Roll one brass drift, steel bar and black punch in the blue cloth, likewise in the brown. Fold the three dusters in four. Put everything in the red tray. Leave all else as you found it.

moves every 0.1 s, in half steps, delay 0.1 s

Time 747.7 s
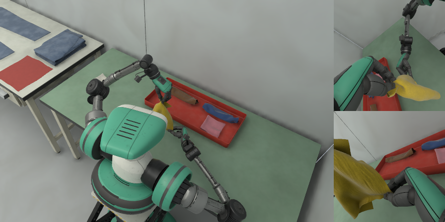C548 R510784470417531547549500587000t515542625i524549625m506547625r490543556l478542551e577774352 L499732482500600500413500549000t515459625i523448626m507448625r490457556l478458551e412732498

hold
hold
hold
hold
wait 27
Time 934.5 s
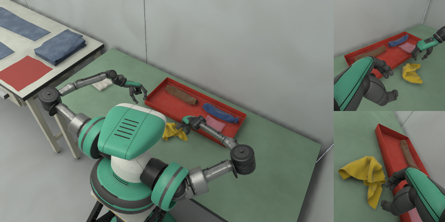C548 R534795478500600500472500596031t515523624i523570625m506570625r490540566l479540559e581717386 L467759507533582453419500442036t515479624i523428625m506427625r490459566l479461560e364718464

R496530501500494500500
R497530501500494500500
R497530501500494500500
R498530499
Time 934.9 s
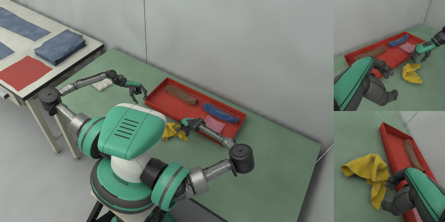C548 R533801479500600500468500595032t515523624i523570625m506570625r490540566l479540559e581719388 L466759507533582453419500442036t515479624i523428625m506427625r490459566l479461560e364718464

R498530499
R500528500
R500524500
R500518500
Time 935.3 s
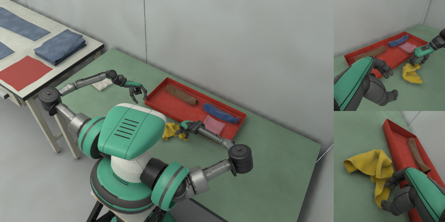C548 R532807479499600500467500594032t515523624i523570625m506570625r490540566l479540559e581723390 L466759507533582453419500442036t515479624i523428625m506427625r490459566l479461560e364718464

R500512500
Ri500501500
hold
hold
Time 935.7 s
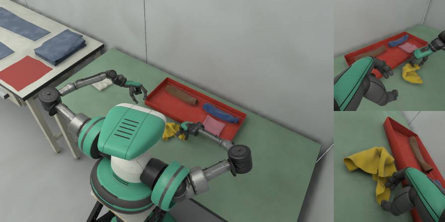C548 R532809479500600500467499594032t515523624i523570625m506570625r490540566l479540559e581724390 L466759507533582453419500442036t515479624i523428625m506427625r490459566l479461560e364718464

Rt500503500i500498500m500497500
Rt500505500i500496500m500495500
Ri500496500m500495500
Rt500505500i500495500m500495500
Rt500504500i500495500m500495500
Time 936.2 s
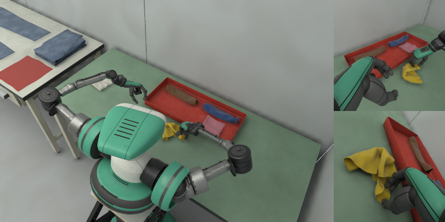C548 R532809479500600500467499594023t515527624i523566625m506565625r490540566l479540559e581724390 L466759507533582453419500442036t515479624i523428625m506427625r490459566l479461560e364718464

Rt500504500i500495500m500495500
Rt500504500i500495500m500495500
Rt500504500i500495500m500495500
Rt500504500i500495500m500495500
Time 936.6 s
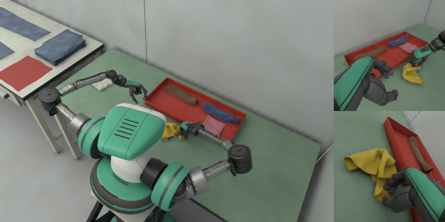C548 R532809479500600501467499594012t515532624i523560625m506558625r490540566l479540559e581724390 L466759507533582453419500442036t515479624i523428625m506427625r490459566l479461560e364718464

Rt500505500i500495500m500495500
Rt500505500i500495500m500495500
Rt500505500i500495500m500495500
Rt500506500i500495500m500495500
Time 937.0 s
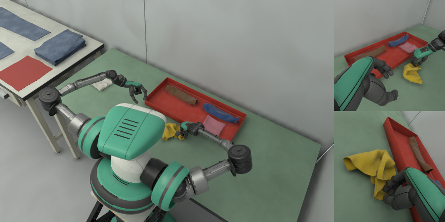C548 R532809479499600501467499594002t515536625i524554626m506553626r490540566l479540559e581724390 L466759507533582453419500442036t515479624i523428625m506427625r490459566l479461560e364718464

Rt500507499i500494499m500494499
Rt501510497i499495498m500495498
Rt503526490i496488495m499488493r500500498l500500498
Rt505538481i494482492m497482489r500500497
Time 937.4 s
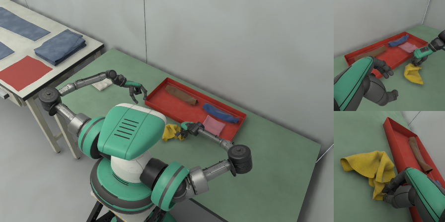C548 R532809479500600501467499594000t514537625i524551626m507551626r490540566l479540559e581724390 L466759507533582453419500442036t515479624i523428625m506427625r490459566l479461560e364718464

Rt506542477i494479490m495480487r500500497l501500497
Rt506542477r500500497
Rr500500497l501501498
Rr500500497l500500498
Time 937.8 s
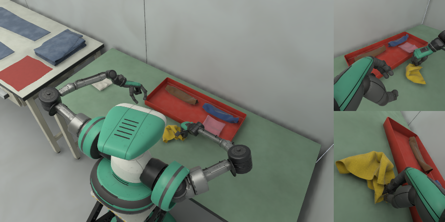C548 R532809479500600501467499594000t513539625i524548625m507550626r490540562l479540556e581724390 L466759507533582453419500442036t515479624i523428625m506427625r490459566l479461560e364718464

Rr500500497l500500498
Rl500500498
Rr500501497l500501498
Rl500501498
hold
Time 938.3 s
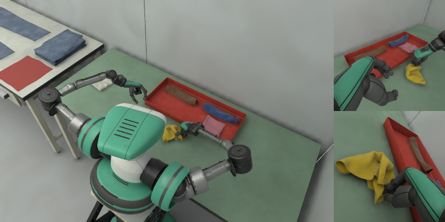C548 R532809479500600501467499594000t513539625i524548625m507550626r490540558l479540553e581724390 L466759507533582453419500442036t515479624i523428625m506427625r490459566l479461560e364718464

Rr499501499l500501499
Rl500501499
Rr499501499
Rr500502499
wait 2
R501498498e497490503
R501494498e497488501 L503500499
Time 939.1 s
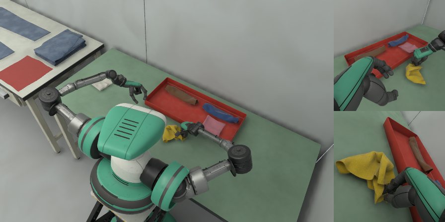C548 R532809479500600501467499594000t513539625i524548625m507550626r490543556l478542551e581724390 L466759507533582453419500442036t515479624i523428625m506427625r490459566l479461560e364718464

R501486498 L503502497499500497500
R501480498500502500500m497479487 L506502496
R499472496 L506502496497500497500
R497470495500502500500 L506504496496498499500
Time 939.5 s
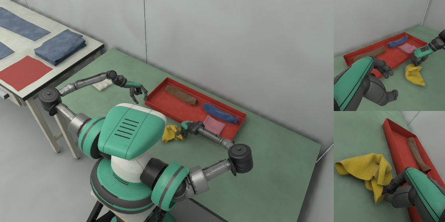C548 R532806478500600500468499595000t513539625i524548625m506550626r490543556l478542551e581722390 L467759506534581453419500442036t515479624i523428625m506427625r490459566l479461560e364718464

R499466497500502500500 L508506496496498499500
R499462497500504500500 L508506494497500497500
R497456495500504500500 L511506493495500496500
R498454493498504499500 L511506491493498496500
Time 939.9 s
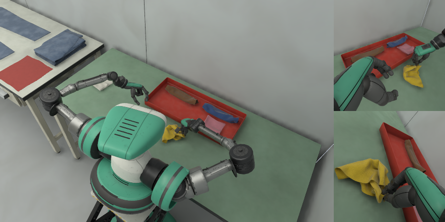C548 R532799478500600501470499595000t513539625i524548625m506550626r490543556l478542551e581719387 L469760505536579450419500441036t515479624i523428625m506427625r490459566l479461560e364719465

R496450492498504499500 L511508491493498496500
R496446492500504500500e497472484 L511510491495500496500
R496444492499508502500e498470482 L514510490495500496500
R496444492499510502500e498474482 L516508491493498496500
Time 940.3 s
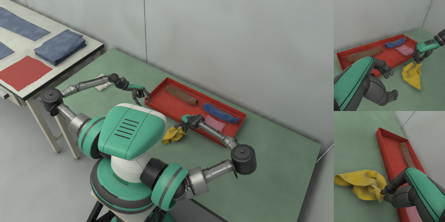C548 R531789476500600500472500596000t513539625i524548625m506550626r490543556l478542551e581714384 L472762503538576447419500441036t515479624i523428625m506427625r490459566l479461560e364721466

R495442490499512504500e498476480 L516508491494498494500
R494446487499514504500e498478480 L516512491494498494500
R494442487501516504500e496476480 L516508491496498494500
R492444485498516506500e496478482 L515512488493498496500
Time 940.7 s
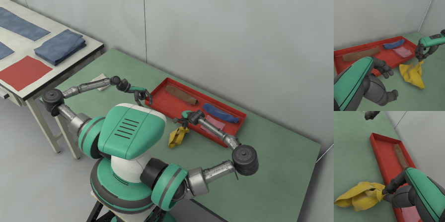C548 R531777475497600500482499598000t513539625i524548625m506550626r490543556l478542551e581709380 L475764501542572445420500440036t515479624i523428625m506427625r490459566l479461560e365724468

R492444485498516506500e496478480 L516510489493498496500
R492444487499516504500e496478482 L516510489493498496500
R494444487501516504500e494478481 L516510489493498496500
R494444487498516506500 L516510491493498496500
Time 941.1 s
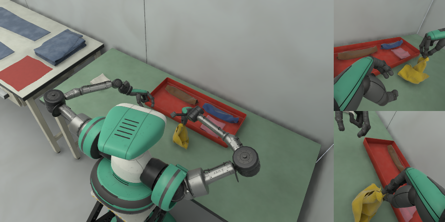C548 R529766472494600500493499600000t513539625i524548625m506550626r490543556l478542551e580705376 L478766499545568442421500439036t515479624i523428625m506427625r490459566l479461560e365726469

R494444487498516506500 L516510491495498496500
R495444490499516504500 L513508492496498494500
R497442490501514504500 L513508492494496494500
R498442493501514504500 L513508492493496496500
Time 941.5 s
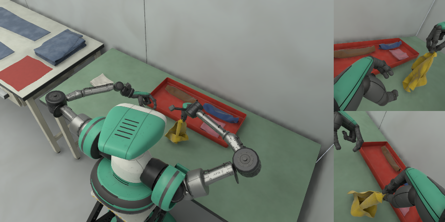C548 R528754470491600501505500600000t513539625i524548625m506550626r490543556l478542551e579701373 L482768497548564440422500438036t515479624i523428625m506427625r490459566l479461560e366730470

R498444493500514506500e489478488 L513508492495498496500
R497446495498512506500 L511508491495498496500
R497448497501510504500 L511508493494498494500
R499452497501510504500 L509508492
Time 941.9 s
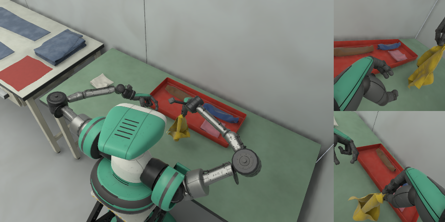C548 R527743468487599502514500599000t513539625i524548625m506550626r490543556l478542551e577697370 L484770495551560438423500436036t515479624i523428625m506427625r490459566l479461560e366732471

R501456496501510504500 L508506494495498496500
R501458496499508502500 L508504494495498496500
R499464497499506502500 L508504496
R498468499501506503500 L505502497497500497500
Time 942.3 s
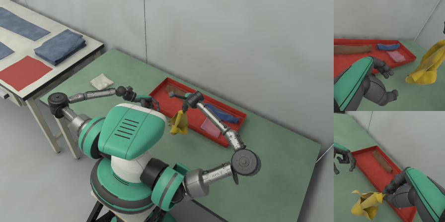C548 R527734468485599503520500598000t513539625i524548625m506550626r490543556l478542551e576695369 L486771494554556437424500435036t515479624i523428625m506427625r490459566l479461560e367734472

R498472499501506503500 L505502497
R501476498499506502500e493488496 L503502497497498497500
R501480498499504502500e492488497 L503502497
R501486498
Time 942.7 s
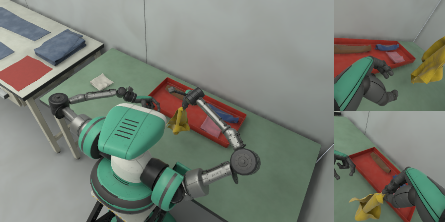C548 R527729468483599504524500597000t513539625i524548625m506550626r490543556l478542551e574693369 L487771494555553436424500435036t515479624i523428625m506427625r490459566l479461560e367735472

R500492500500502500500 L503502499
hold
L500500500
hold
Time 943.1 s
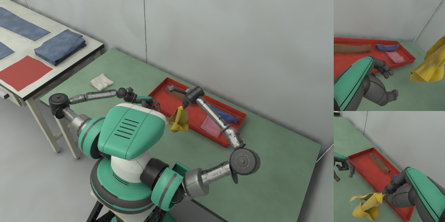C548 R527727468483599504525500597000t513539625i524548625m506550626r490543556l478542551e574692369 L488772493555553436424500435036t515479624i523428625m506427625r490459566l479461560e367736472

hold
hold
hold
hold
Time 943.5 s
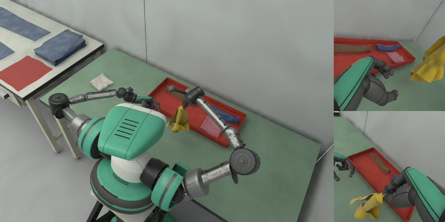C548 R527727468483599504525500597000t513539625i524548625m506550626r490543556l478542551e574692369 L487772493555553436424500435036t515479624i523428625m506427625r490459566l479461560e367735472

hold
hold
hold
hold
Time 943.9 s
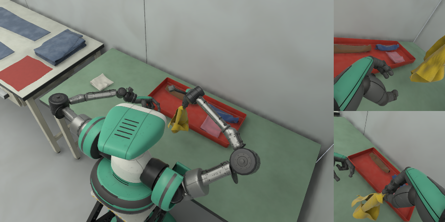C548 R527727468483599504525500597000t513539625i524548625m506550626r490543556l478542551e574692369 L487772493555553436424500435036t515479624i523428625m506427625r490459566l479461560e367735472

hold
hold
hold
hold
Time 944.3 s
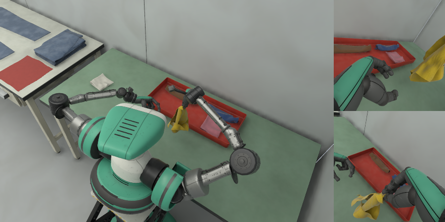C548 R527727468483599504525500597000t513539625i524548625m506550626r490543556l478542551e574692369 L487772493555553436424500435036t515479624i523428625m506427625r490459566l479461560e367735472

hold
hold
hold
hold
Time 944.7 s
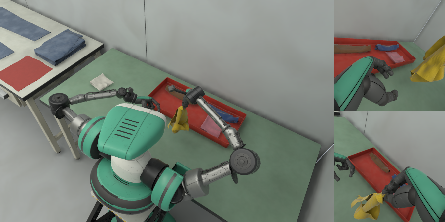C548 R527727468483599504525500597000t513539625i524548625m506550626r490543556l478542551e574692369 L487772493555553436424500435036t515479624i523428625m506427625r490459566l479461560e367735472

hold
hold
hold
hold
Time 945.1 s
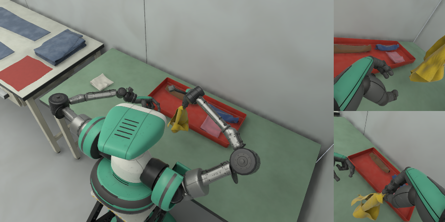C548 R527727468483599504525500597000t513539625i524548625m506550626r490543556l478542551e574692369 L487772493555553436424500435036t515479624i523428625m506427625r490459566l479461560e367735472

hold
hold
hold
hold
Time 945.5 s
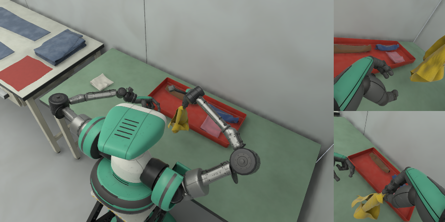C548 R527727468483599504525500597000t513539625i524548625m506550626r490543556l478542551e574692369 L487772493555553436424500435036t515479624i523428625m506427625r490459566l479461560e367735472

hold
hold
hold
hold
hold
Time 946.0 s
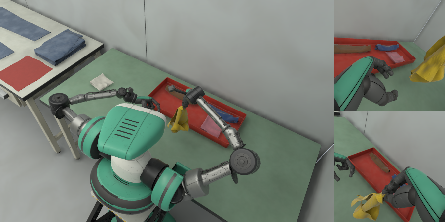C548 R527727468483599504525500597000t513539625i524548625m506550626r490543556l478542551e574692369 L487772493555553436424500435036t515479624i523428625m506427625r490459566l479461560e367735472

R500500500500504500500 L502498501t500499500i500502500m500501500
R501500498500506500500 L504496501t500497500
R499500497500510500500 L506496500498500499500t501490499i500505499m500505499r500500499l500500498
R499498497500512500500 L506496500t500499500i500501500m500501500r500501500l500500499
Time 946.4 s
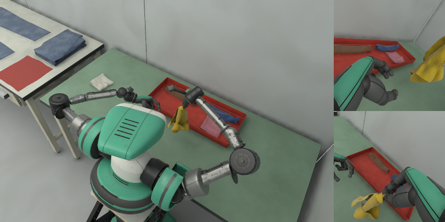C548 R527727468483598505528500596000t513539625i524548625m506550626r490543556l478542551e574691369 L488771494555553436424500435033t515477624i523430625m506428625r490459566l479461560e367736472

R498498499500516500500 L508494503i500499500l501500500
R498500499500518500500e496496505 L509492503499498497500m500499501r500500501l500500501
R499500497500522500500 L512492502l500500501
R499500497500524500500e495496509 L512492502
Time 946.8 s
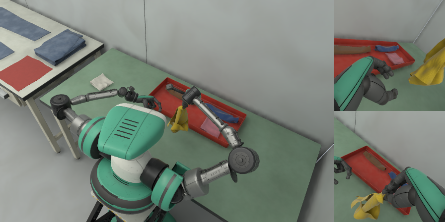C548 R527727468484598507539500592000t513540625i524548625m506550626r490543556l478542551e572690369 L490770494556552436425500434032t515476624i524430625m506429625r490460566l479461559e368739473

R499498497500526500500 L514490503498500499500
R499500497500528500500 L515490505498498499500
R499498497500532500500e487486514 L517488506499498497500
R499500497500534500500 L518488504499498497500
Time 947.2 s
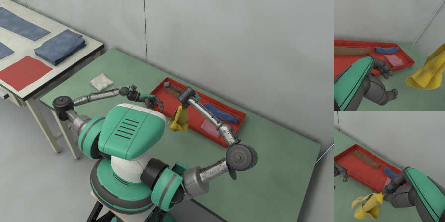C548 R527727467486598510555500583000t513540625i524548625m506550626r490543556l478542551e570688371 L493768495557551436425500434032t515477624i524430625m506430626r490460566l479461560e370743474

R499500497500536500500e484486522 L520488505497498497500
R499500497500536500500 L520488505
R499498497500536500500e483488526 L520488505499498497500
R499500497500536500500e485494531 L520486505499496497500
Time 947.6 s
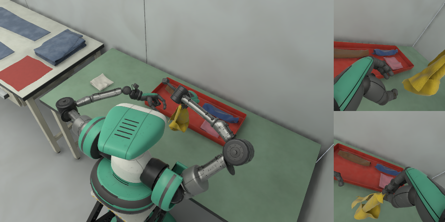C548 R527727467488598514574500567000t513540625i524548625m506549626r490543556l478542551e567685375 L497766496559549435426500433032t515477624i524430625m506430626r490460566l479461560e373747476

R497500497499538502500 L519486506497496497500
R497500497497538501500 L519488506
R497498497498536499500 L519488506499498497500
R496500499500536500500 L520488505497498497500
